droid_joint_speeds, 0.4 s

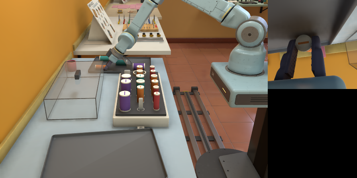R joints 28 59 14 92 -11 -6 -9, 707 -187 22, 60 -2 -80, 3 100 0, 25. Torso joints 523. Base. Camera 546 1113 514, 1 -90 -43, -100 -1 0

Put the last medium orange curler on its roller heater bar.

[0.00, -0.05, 0.01, 0.03, 0.00, 0.02, 0.00, 0.80, 0.000, 0.000, 0.000, 0.000]
